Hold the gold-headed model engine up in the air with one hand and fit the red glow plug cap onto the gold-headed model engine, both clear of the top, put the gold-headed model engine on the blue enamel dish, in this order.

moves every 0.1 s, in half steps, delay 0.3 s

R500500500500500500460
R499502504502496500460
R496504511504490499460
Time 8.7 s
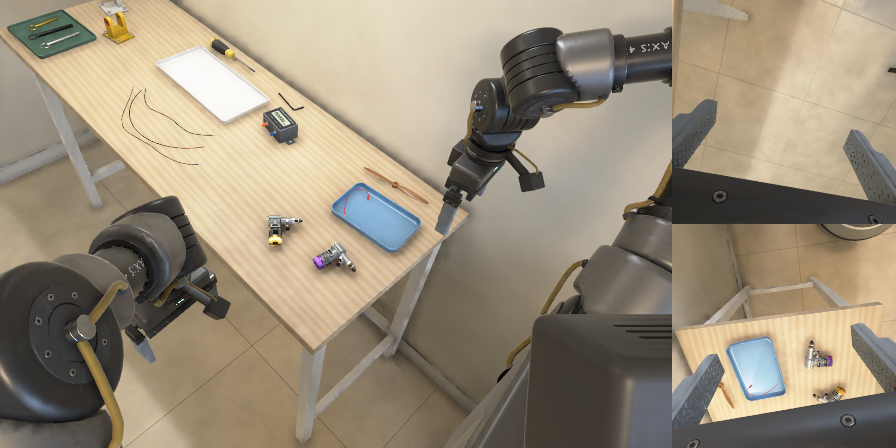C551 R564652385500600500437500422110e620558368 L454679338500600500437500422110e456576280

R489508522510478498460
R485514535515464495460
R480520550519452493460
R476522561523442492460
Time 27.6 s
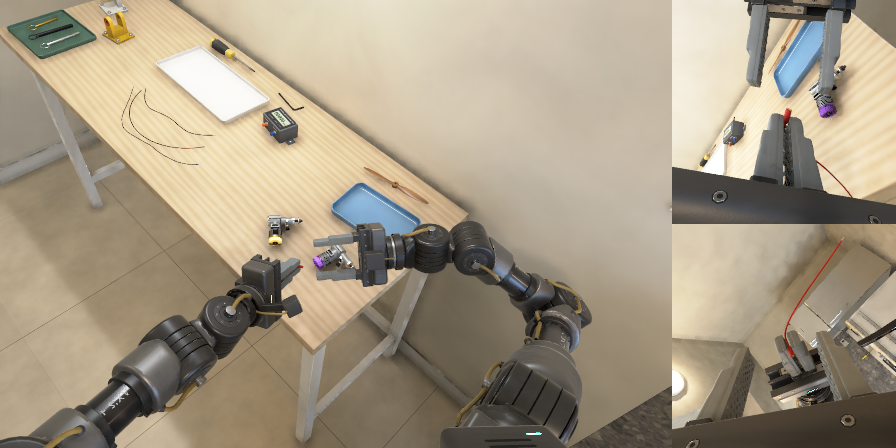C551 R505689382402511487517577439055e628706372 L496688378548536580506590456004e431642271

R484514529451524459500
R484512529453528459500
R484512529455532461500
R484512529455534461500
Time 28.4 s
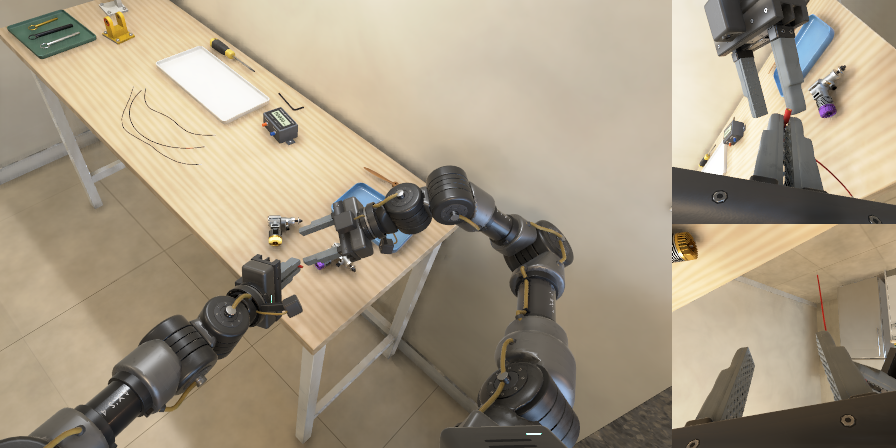C551 R499694393416554493516512402055e611684391 L496688378548536580506590456004e431642271

R484508529468546463500e429432522
R486510529472550464500e432428517
R486510529472552464500e437416512
R486510529474554466500e438406504
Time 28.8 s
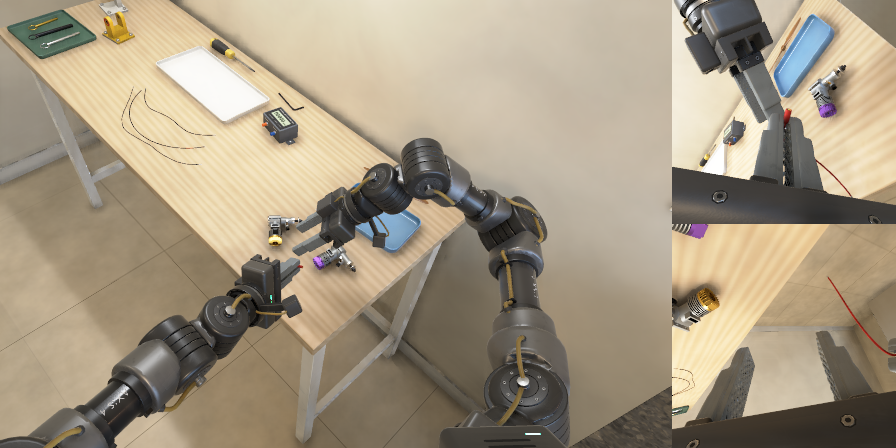C551 R496696398429570495494487401055e597674397 L496688378548536580506590456004e431642271

R488508528476554465500e431402499
R489506530482556466500e428408494
R488506528487558468500e425412488
R489508530491560469500e418420481
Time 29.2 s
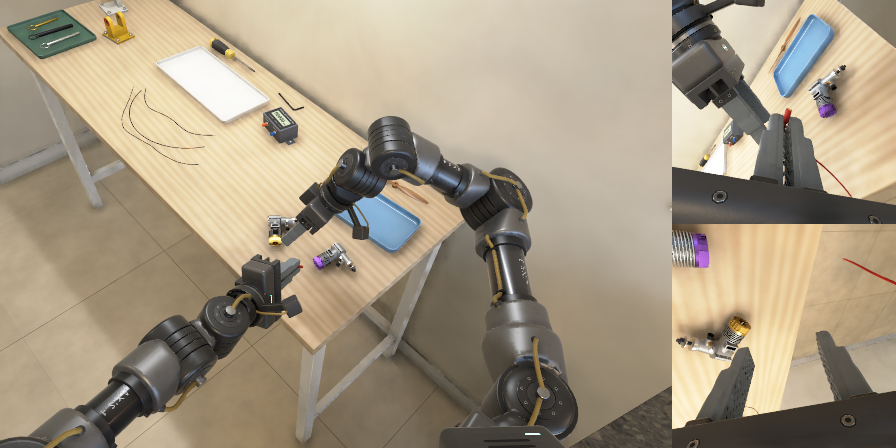C551 R493698404449586500454473416055e584658400 L496688378548536580506590456004e431643271

R489508530493560469500e413424474
R489508530495558470500e406434469
R487510531495556472500e401448466
R484520529498550476500e403468465
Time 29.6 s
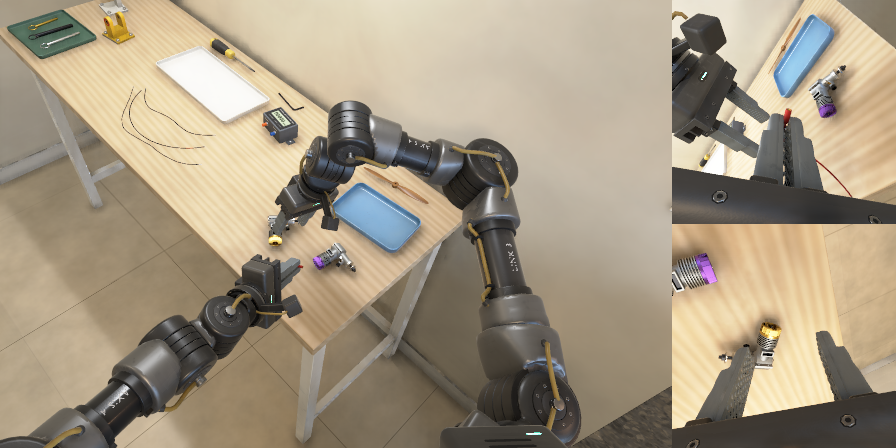C551 R491700410470595506421479443055e570642398 L496688378548536580506590456004e431642271

R481534530499540480500e405488467
R478546528500528486500e420500471
R476550528499516492500e438514478
R480544524e455516485
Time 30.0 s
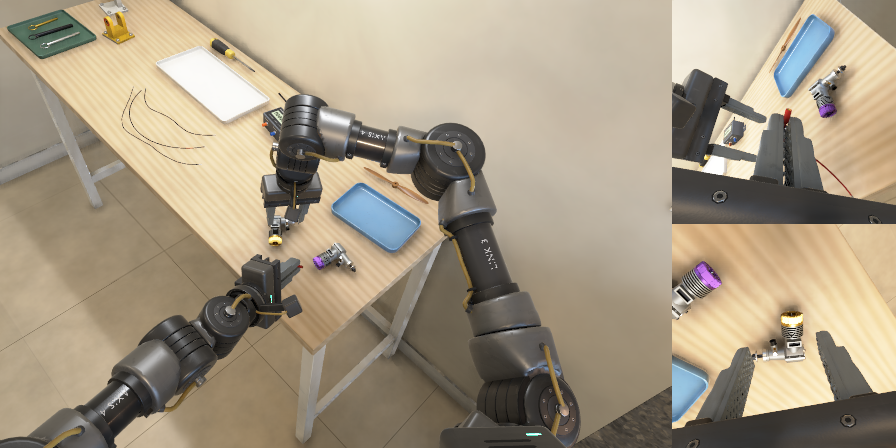C551 R488702416491599510403493477055e552631392 L496688378548536580506590456004e431642271

R485536517
R489522510
hold
R498502500
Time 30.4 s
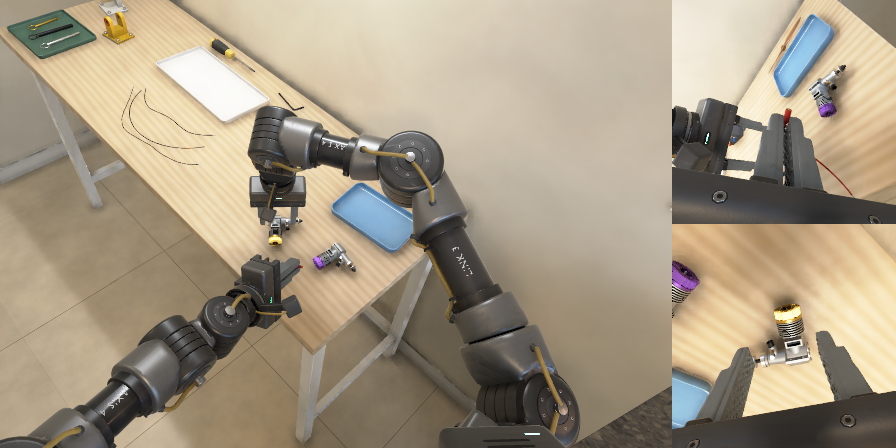C551 R484710420499600509401500490055e538633387 L496688378548536580506590456004e431642271

hold
hold
R500510500
R500522502500502500500
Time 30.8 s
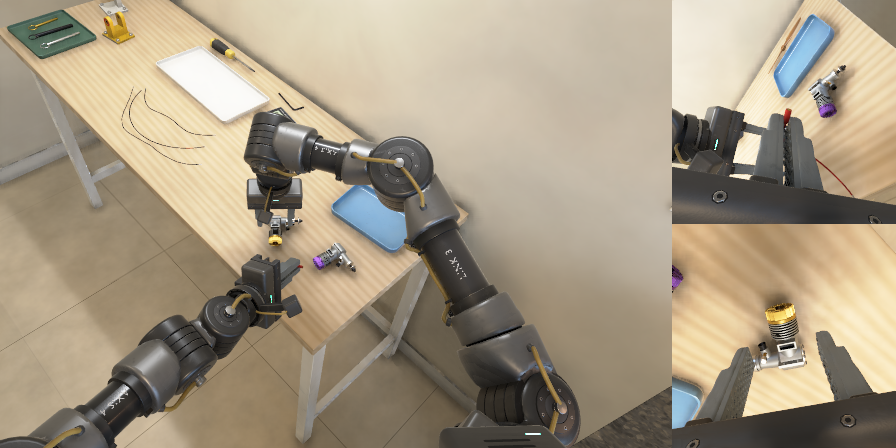C551 R483714422499600510401500490055e536635387 L496688378548536580506590456004e431642271

R500540502
R499552504500504500500
R499556504
R501550504
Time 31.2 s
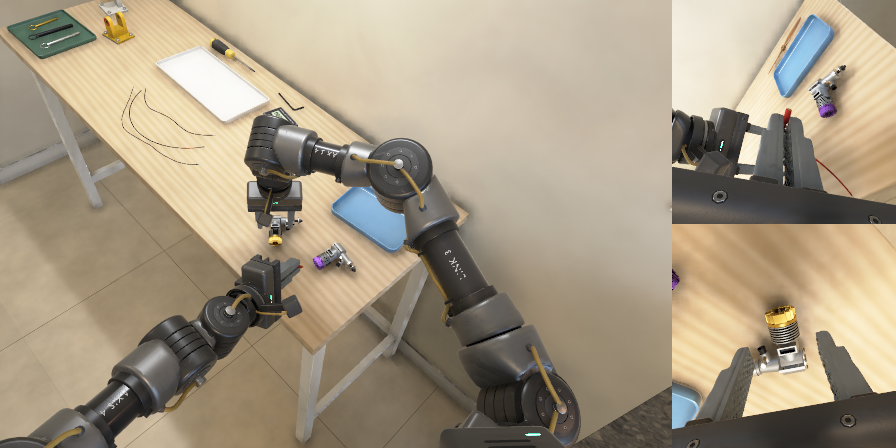C551 R483716422499600510400500490055e536636387 L496688378548536580506590456004e431642271

R501536504
R500522502
R500512502
R500504500
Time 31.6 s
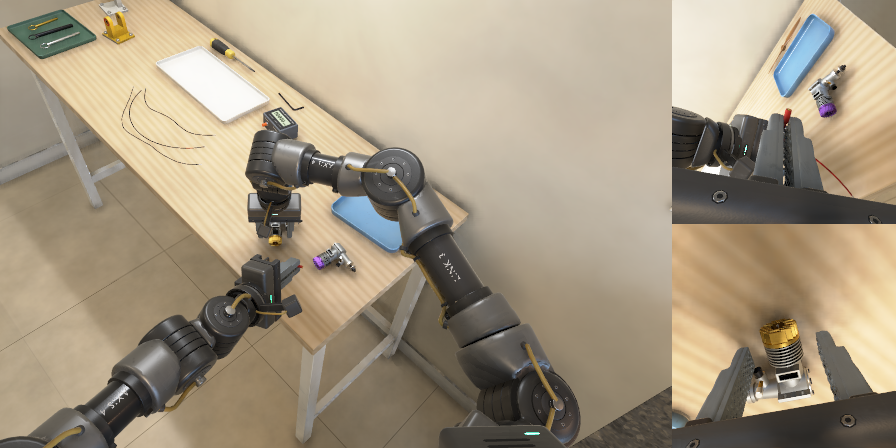C551 R483726423500600510400500492055e535642388 L496688378548536580506590456004e431642271

hold
hold
hold
R500500500500500500460
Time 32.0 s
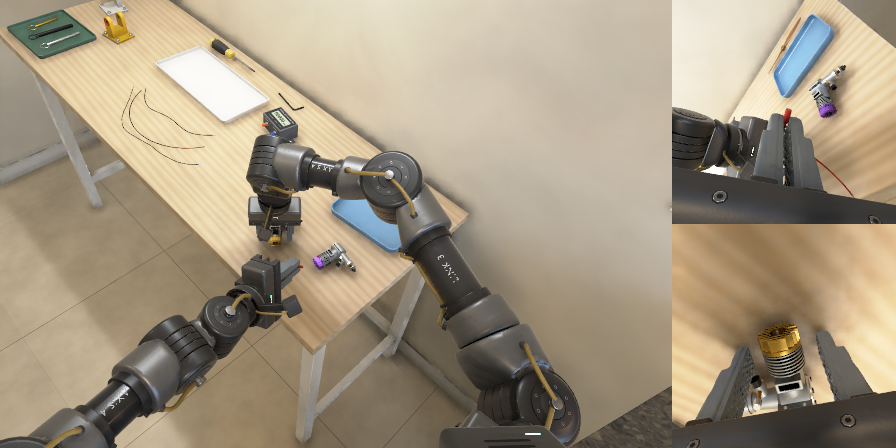C551 R483729424499600510400500492055e535644389 L496688378548536580506590456004e431642271

R500500500500500500460
R500500500500500500460
R500498500500500500460
R500498500500500500465
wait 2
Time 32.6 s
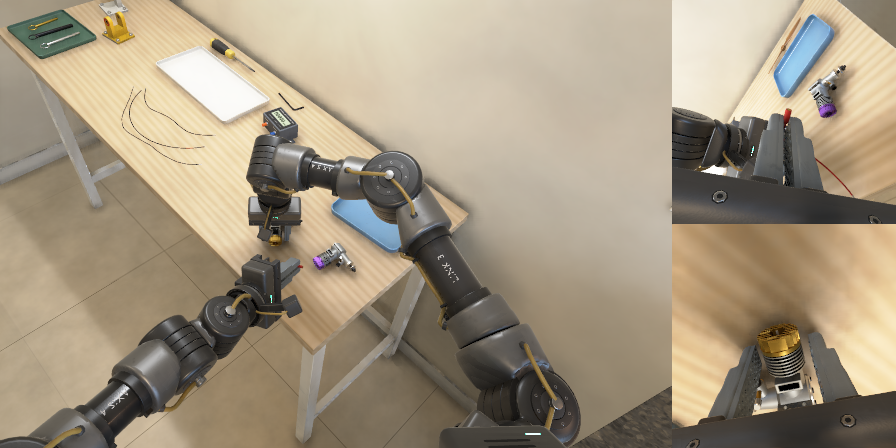C551 R483729424499600510400500492035e535644389 L496688378548536580506590456004e431642271

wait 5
R500498498
hold
hold
hold
R503486495
R507470493
R512446486
R515428479500496500500e528448499
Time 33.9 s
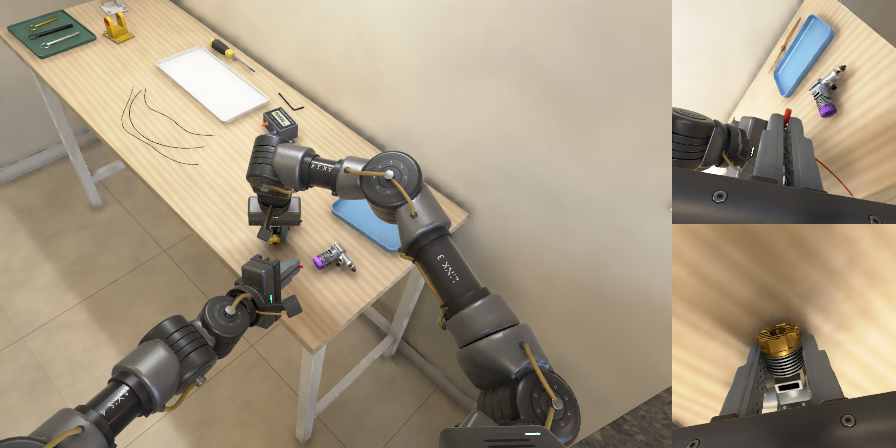C551 R482729424499600509400500492030e535644389 L496688378548536580506590456004e431642271

R516416475498488500500e534440498
R520420472496478501500e538446500
R519436470492464503500e541456503
R517456471490450504500e539468504
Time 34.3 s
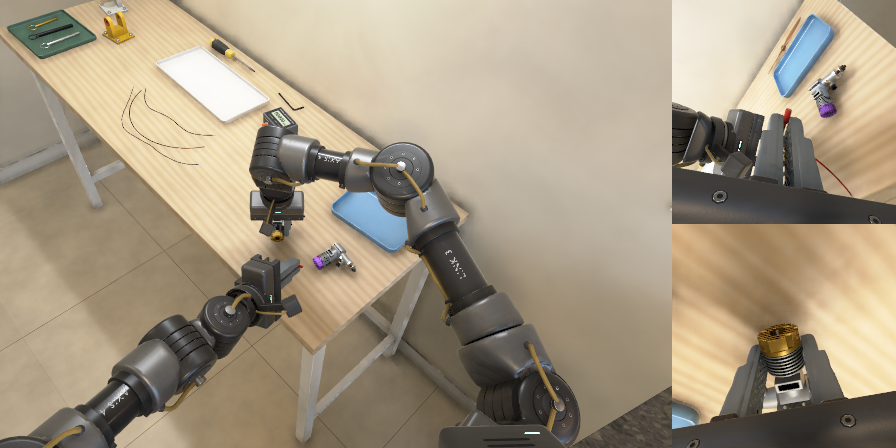C551 R484720421499600510400500491030e539639389 L496688378548536580506590456004e431642271

R518472473488438504500e535476504 L500500500
R516480471487432504500e531482503
R517482469485430505500
R517482471487430504500
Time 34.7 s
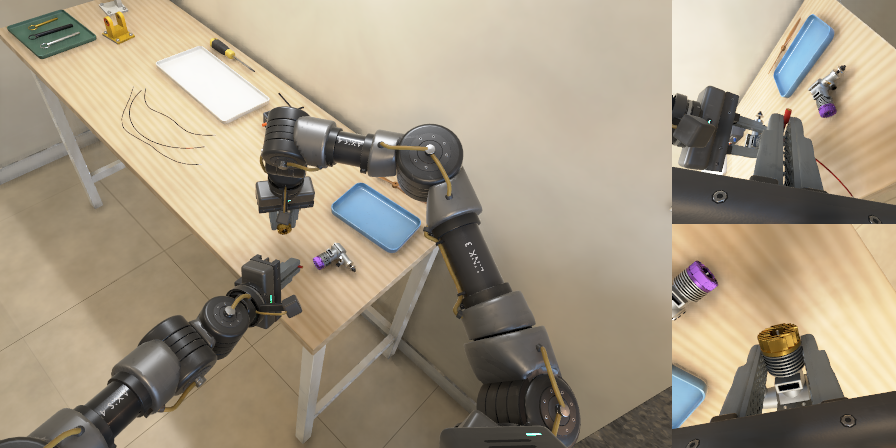C551 R488708416496600505405497470030e547630389 L496688378548536580506590456004e431642271

R519482470487430506500
R517482471487430508500
R517484471490432512500
R517484471490430514500e526484500
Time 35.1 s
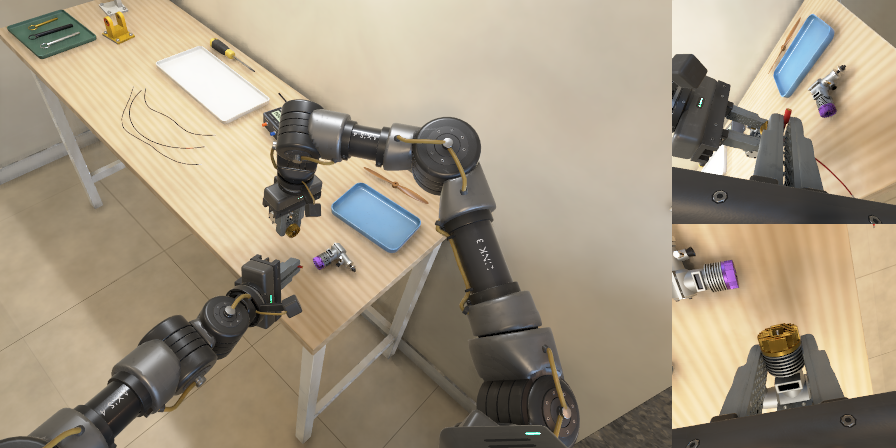C551 R491704411493600493428490431030e552627390 L496688378548536580506590456004e431642271

R517482471491432518500e533484501
R516482471489432520500e530486499
R516482471489434522500e531490501
R517482471489432522500e526490500
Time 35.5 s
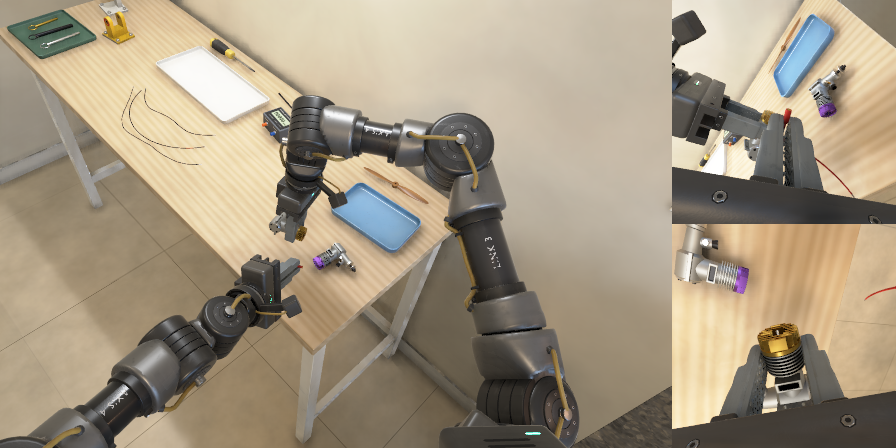C551 R494702406491598484461482410030e557624390 L496688378548536580506590456004e431642271

R517480471490432524500e522488498
R517482471490432524500e518488497
R518482473492434526500
R517482471493436530500e523500504
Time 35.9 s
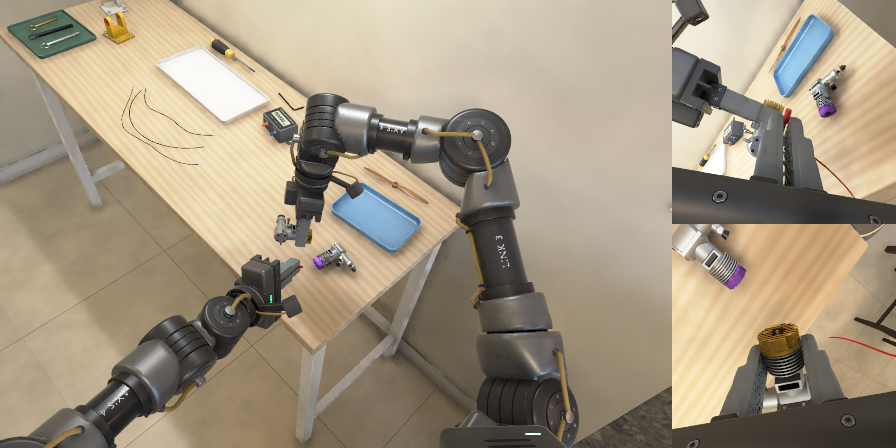C551 R498698400488595471513473405030e562622390 L496688378548536580506590456004e431642271

R517482471493438534500e536508508
R517480471492438536500e535506506
R518482473492440538500e532508507
R516480471492440538500e530512507
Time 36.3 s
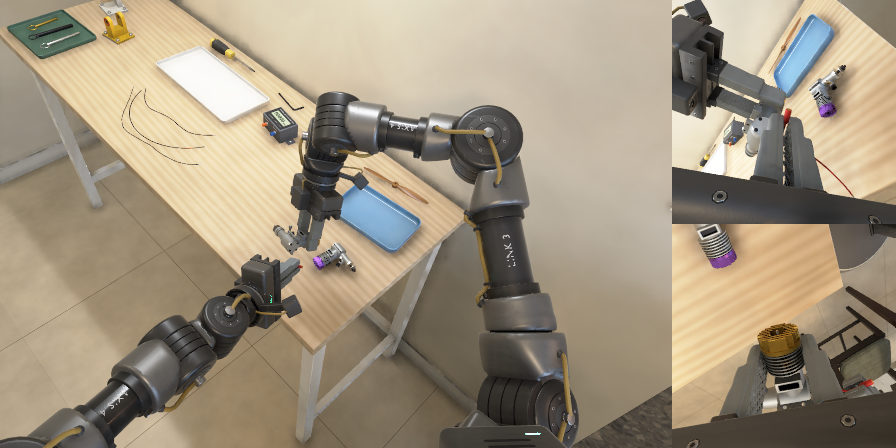C551 R501695394487591460557474422030e566620390 L496688378548536580506590456004e431642271

R517482471494440537500e525506504
R517480471494440539500
R517480471495440541500e521506503
R517480471493444544500
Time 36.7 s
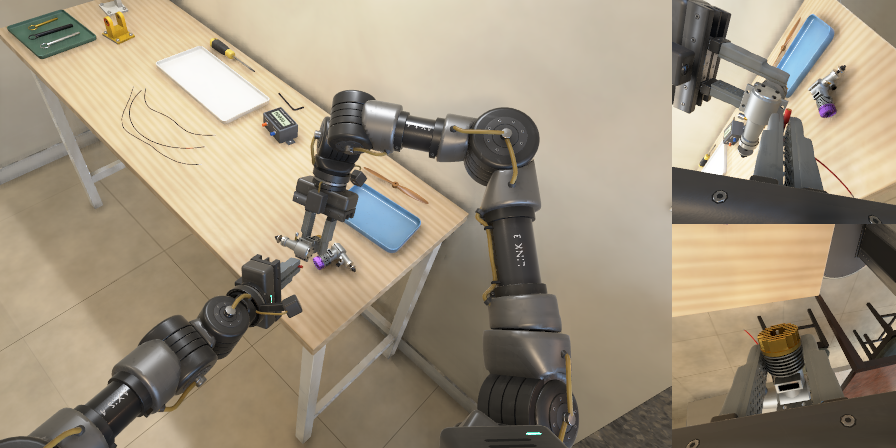C551 R504691389484585450587489453030e573622392 L496688378548536580506590456004e431642271

R518482473493446546500
R516482473496448547500
R518480473496448549500e534516507
R517480471496450551500e535518506
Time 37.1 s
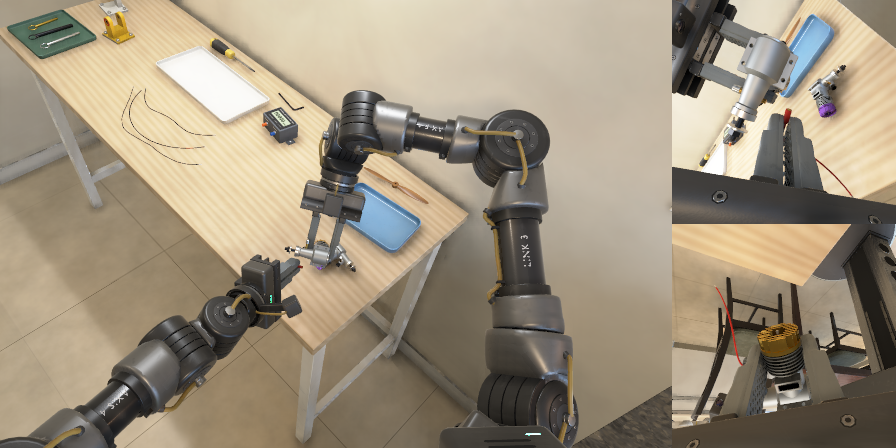C551 R507688384483580442598510486030e577623392 L496688378548536580506590456004e431642271

R517480471495450554500e534522507
R516480473495452554500e527522506
R512484474496454549500
R508490476497460543500
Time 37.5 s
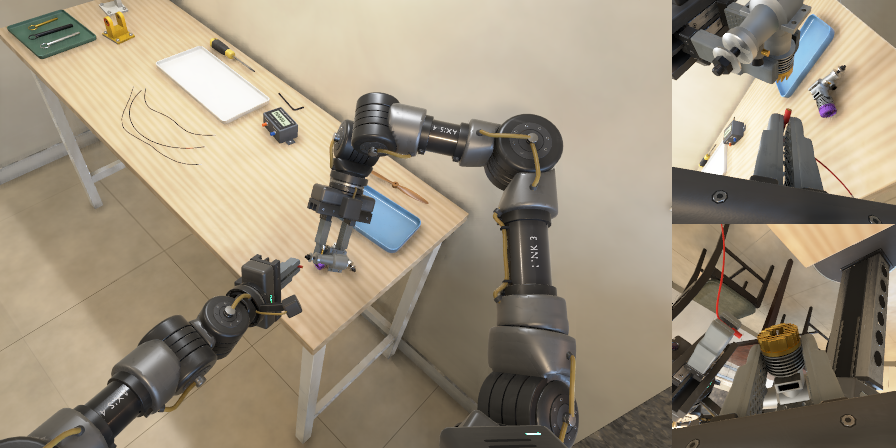C551 R511685378481571432587544522030e583626393 L496688378548536580506590456004e431642271

R494498479497468533500
R483508483496478525500
R471516486498488512500
R468520491499494506500
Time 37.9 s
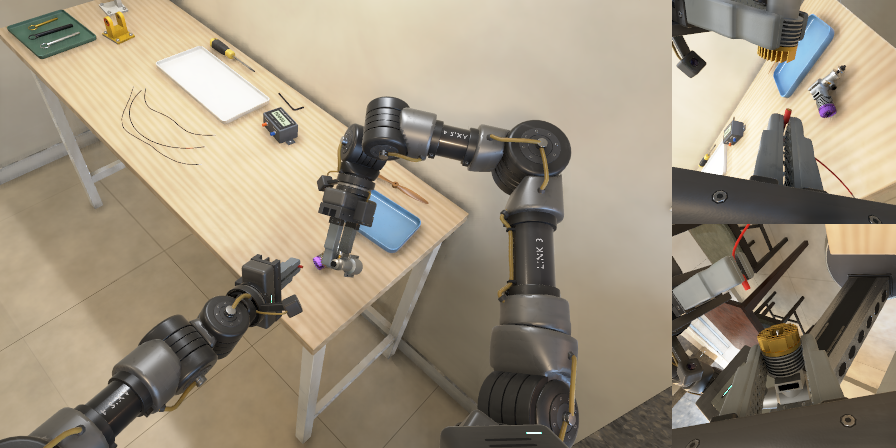C551 R513682373480563425558570543030e587629394 L496688378548536580506590456004e431642271

R473518494
R481512497
R489504498
hold
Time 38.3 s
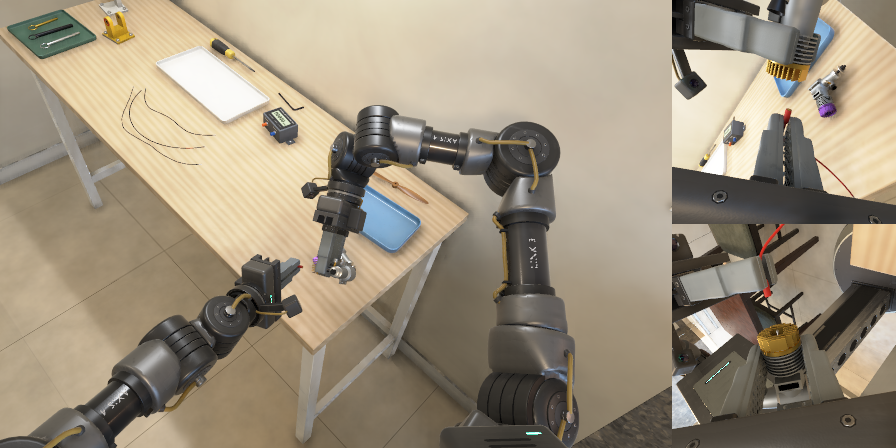C551 R509684371482559422545576547030e583631395 L496688378548536580506590456004e431642271

hold
hold
hold
hold
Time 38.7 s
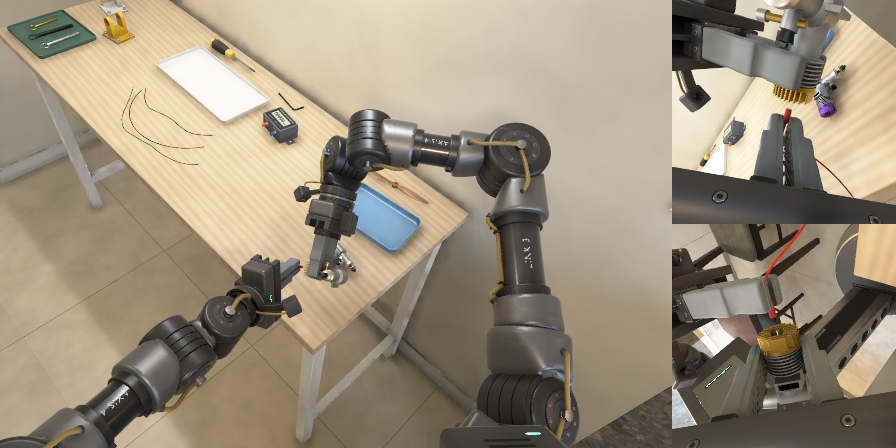C551 R506686370482559422544576547030e581632395 L496688378548536580506590456004e431642271

hold
L502498498
L504498497500498502500
L506498497
L508498497500498502500
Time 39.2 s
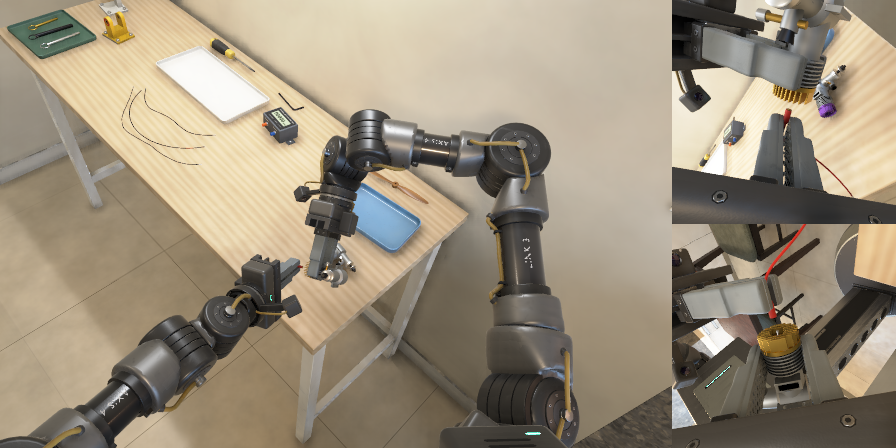C551 R506686370482559422544576547030e581632395 L496688378548536580506590456004e431642271

hold
hold
L500498500
hold
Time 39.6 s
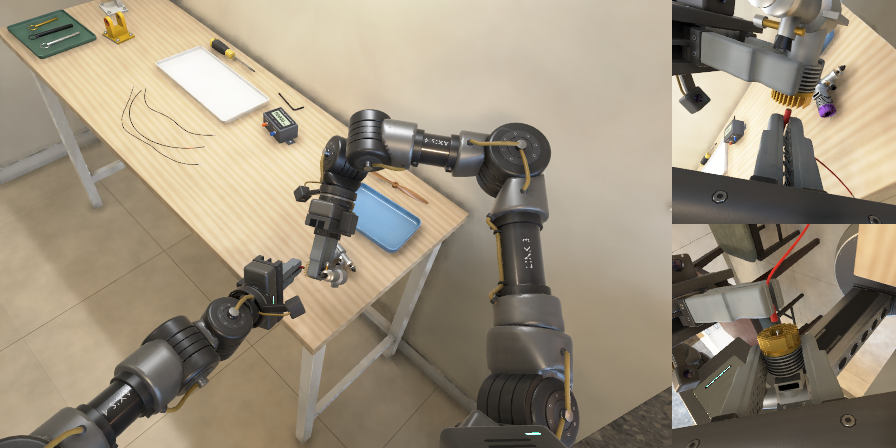C551 R506686370482559422544576547030e581632395 L497688378547536581506590456004e432642272

hold
hold
hold
hold
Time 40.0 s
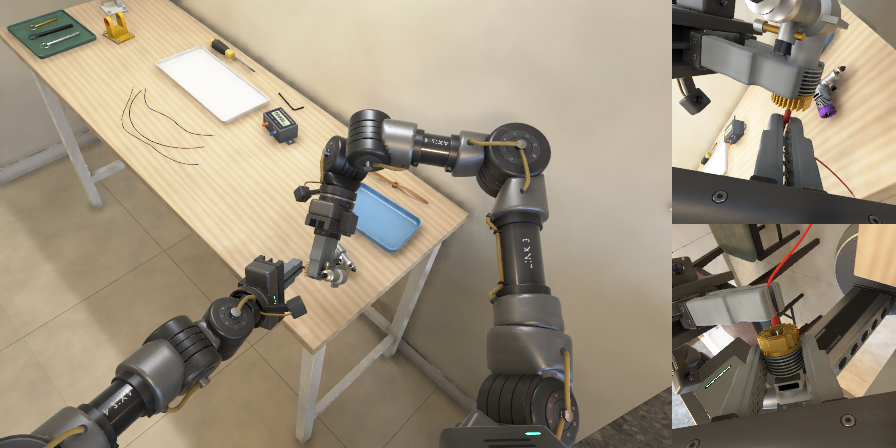C551 R506686370482559422544576547030e581632395 L497688378546537581506590456004e432641272

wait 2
L502498498
hold
L504498497
L506498497
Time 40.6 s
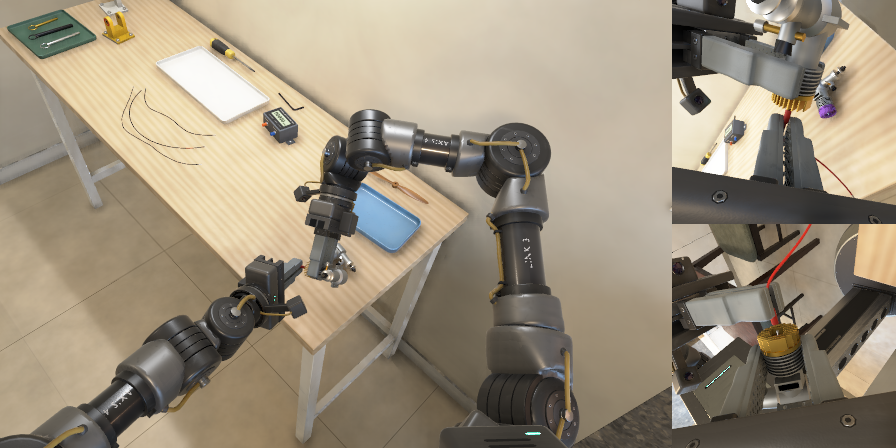C551 R506686370482559422544576547030e581632395 L497688378546537581506590456004e432641272

L509498494
L509496494
L511496494
L511496494
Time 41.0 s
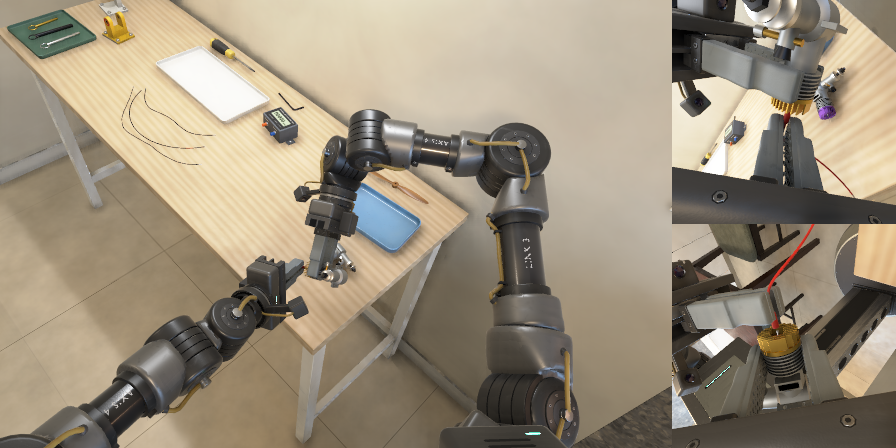C551 R506686370482559422544576547030e581632395 L498687377546537581506590456004e432641272

L513496494
L513496494
L515494493
L517494493
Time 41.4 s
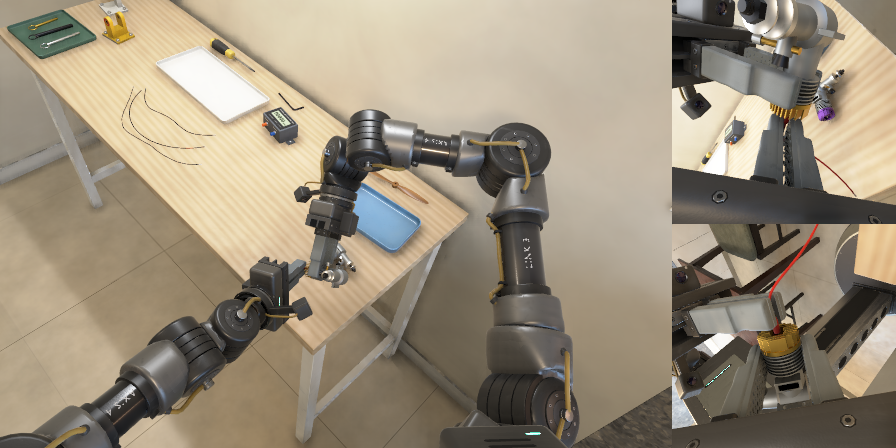C551 R507686370482559421544576547030e581632395 L499687377546537581506590456004e432640272

L517494493500502498500
L515496493
hold
hold
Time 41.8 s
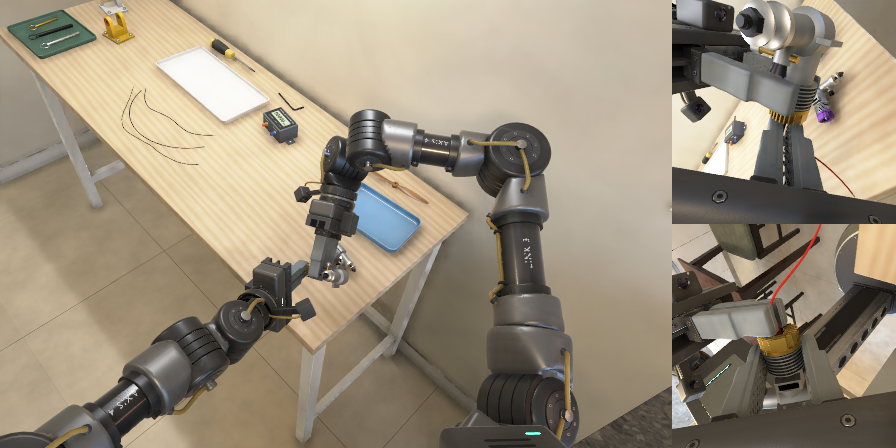C551 R507686370482559421544576547030e581632395 L500687376545537581506590456004e433640272

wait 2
L506496499
L500498500
L496500503
L496502503
hold
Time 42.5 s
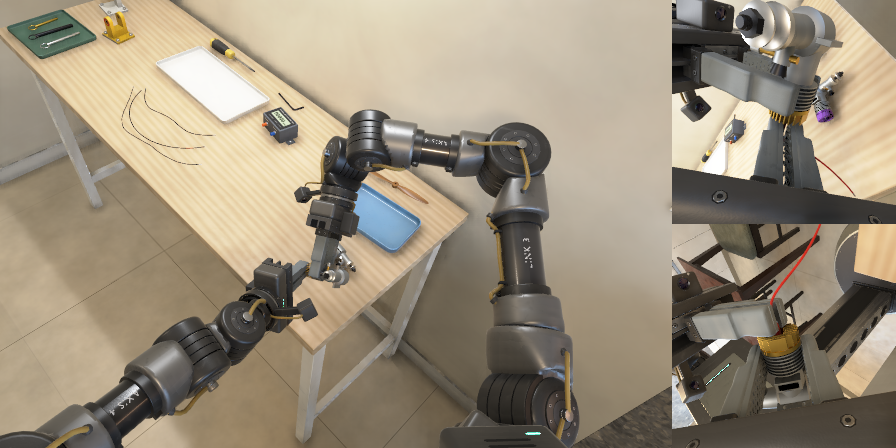C551 R507686370483559421544576547030e581632395 L500687376544537582506590456004e433639272

hold
hold
hold
hold
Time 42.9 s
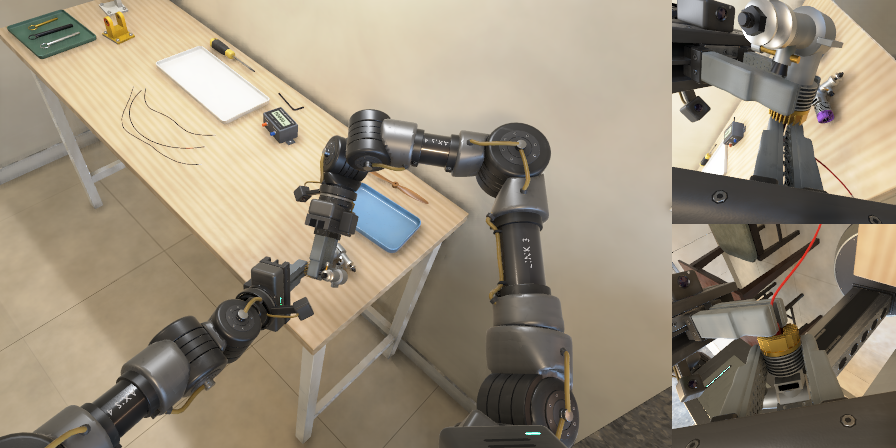C551 R506686370482559422544576547030e581632395 L500687377546537581506590456004e432641272

L498500500
hold
hold
L498500500500500500531
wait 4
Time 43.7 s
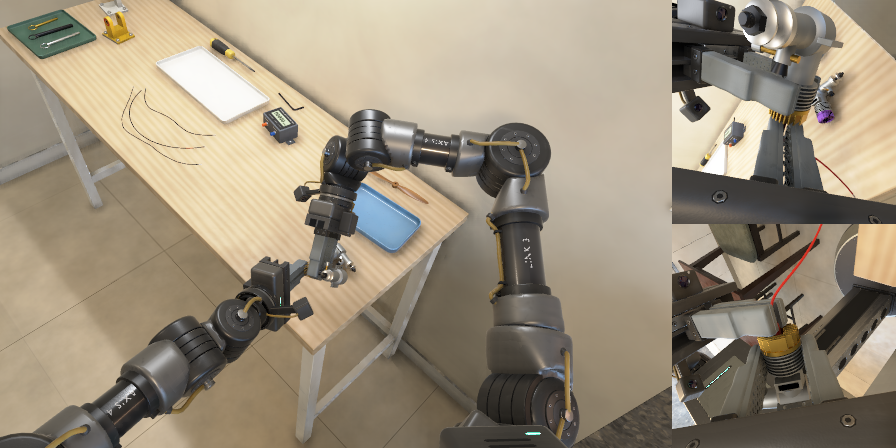C551 R506686370482559422544576547030e581632395 L500687377546537581506590456004e432641272

hold
L497496494
L492494487
L482490477
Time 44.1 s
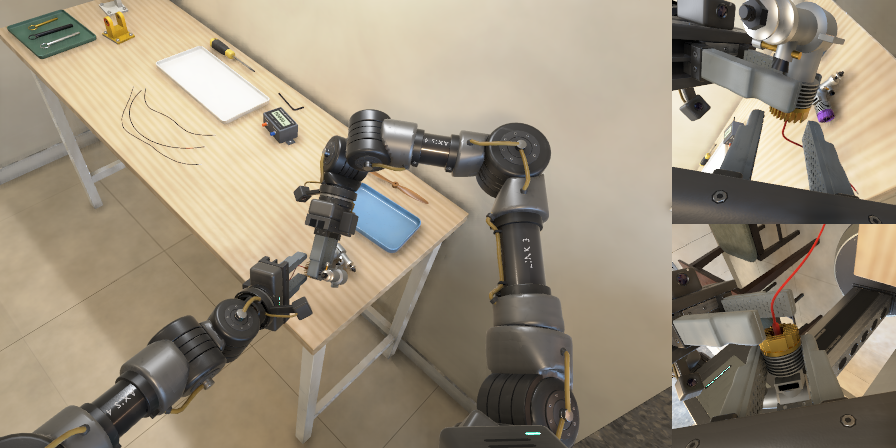C551 R506686370482559422544576547030e581632395 L499687377546537581506590456035e432641272

L472486466
R504496501 L460478454
R513492504 L452474443
R527490514506498499500 L450474439
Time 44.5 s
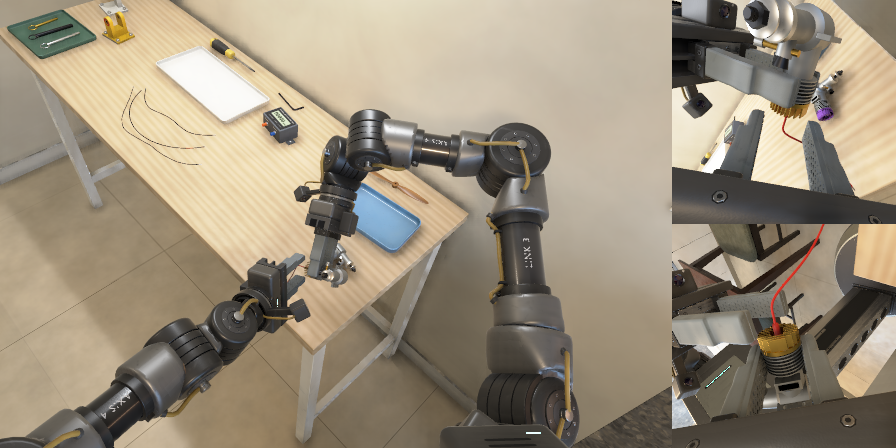C551 R506686370482559422544576547030e581632395 L498686375546537581506590456035e431640270

R537490530514496500500 L452476445
R545496553524492500500e495452483 L463482457
R549506579532490499500e478440475 L473488470
R551514599540486497500 L485494482
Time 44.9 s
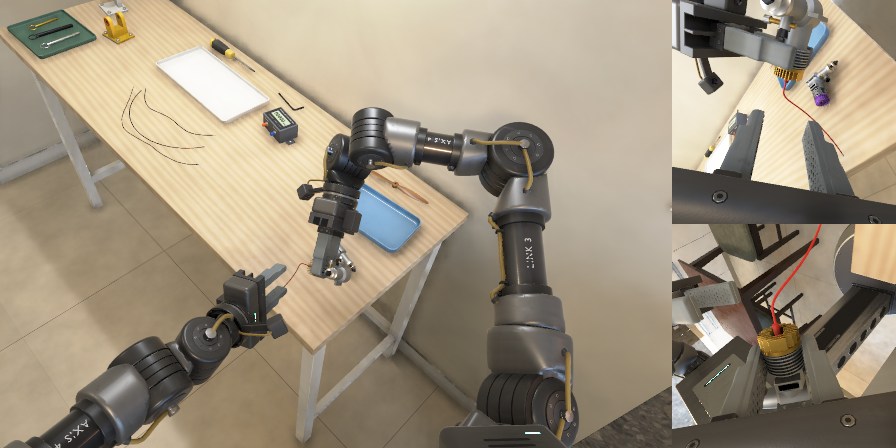C551 R509685371482560422544576548030e583631395 L490682365546536581506590456035e423636260

R549520616546484496500
R546522620550482496500
R546524622552480496500
R547526624552480494500 L500500500
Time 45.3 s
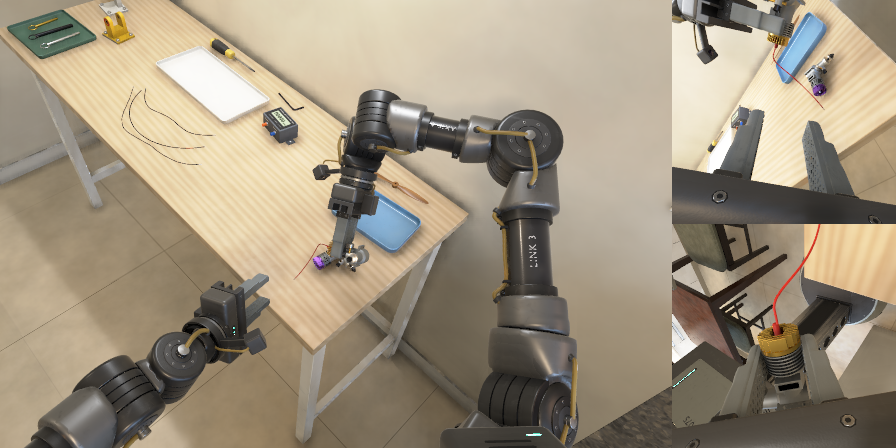C551 R517686385486573434541565564030e580620391 L484679359546537581506590456035e418634252

R547528624551480492500
R547526624551480490500
R546522622549478488500
R543524613542480487500
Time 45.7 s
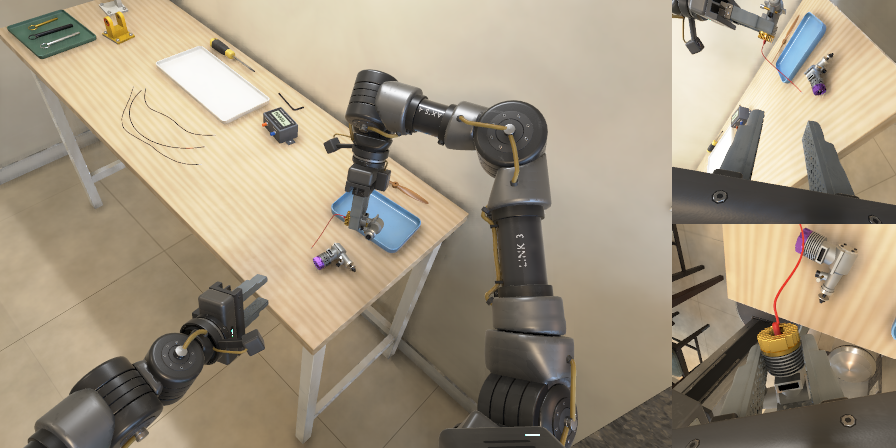C551 R525690405493589456534544583030e573616389 L483679358546537581506590456035e418634252

R540532595537482488500
R534546569527486492500
R529560542517492495500
R525572516508496497500
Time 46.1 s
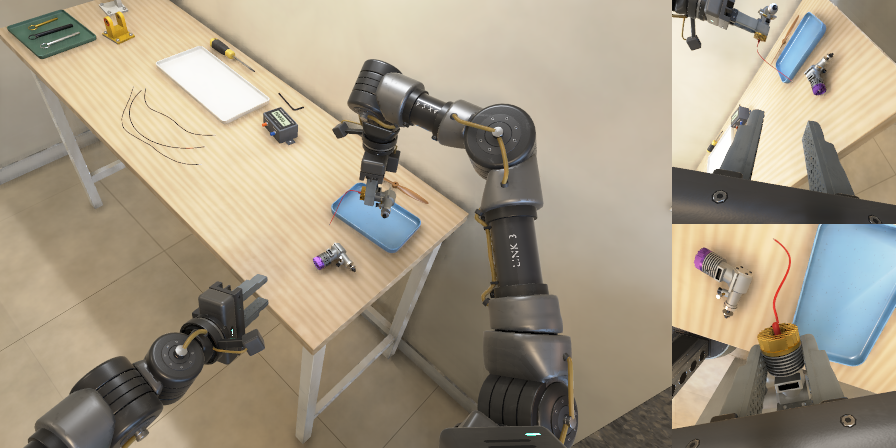C551 R535695430503599488522511597030e571619390 L483679358546537581506590456035e418634252

R520580499502498498500
R516580489498498498500
R512570488496500499500
R511556490496500499500e512542514
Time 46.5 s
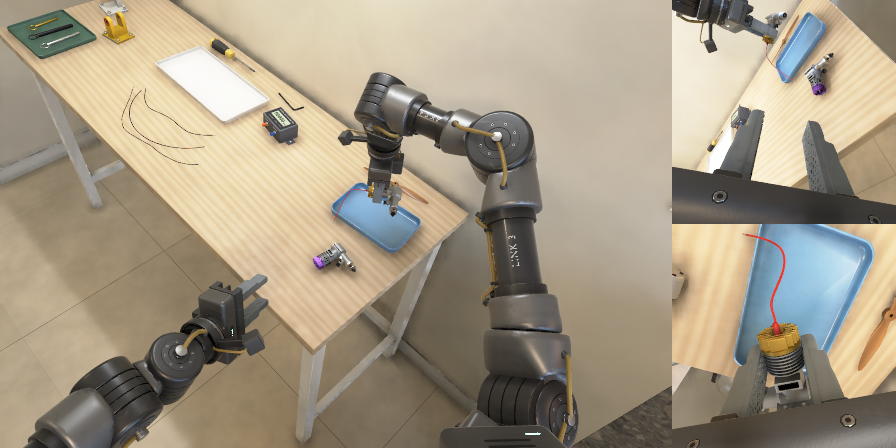C551 R540704440508600501516498599030e574625393 L483679358546537581506590456035e418634252

R509540490
R505522495
hold
hold
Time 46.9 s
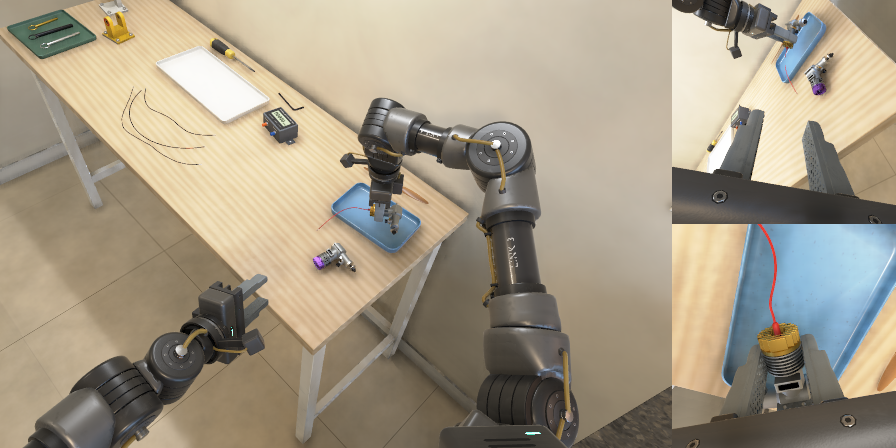C551 R543720438509600499515499599030e577632396 L483679358546537581506590456035e418634252

hold
R500498498
hold
R500504500
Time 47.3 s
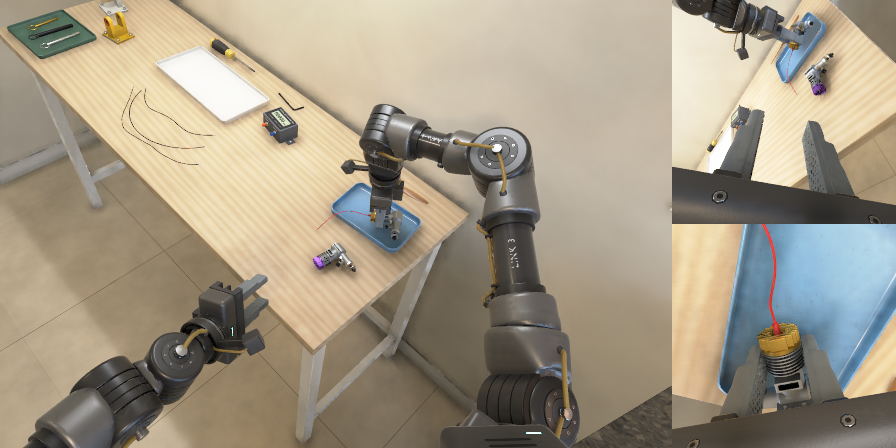C551 R544723438509600499515500599030e579635397 L484679358546537581506590456035e418634252

R500508500
R500512500
R500512498
R500512498
R500510498
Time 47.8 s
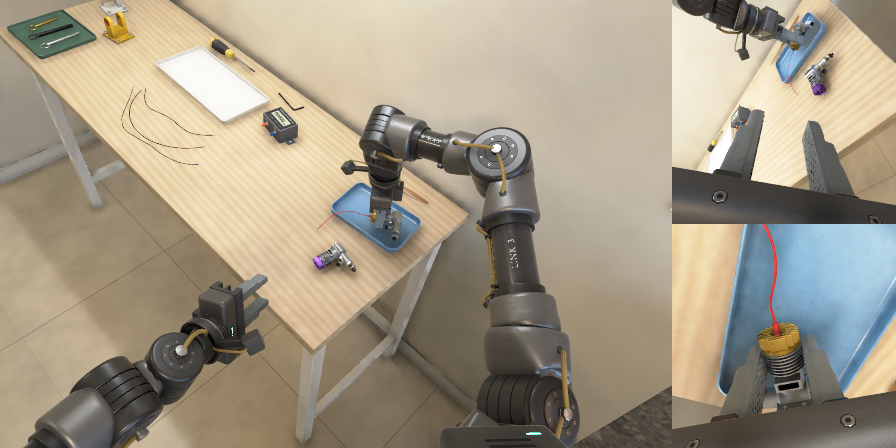C551 R544724438509600499515500599030e578635397 L484679358546537581506590456035e418634252

R500508500
R500508500
R500506500
R500506500
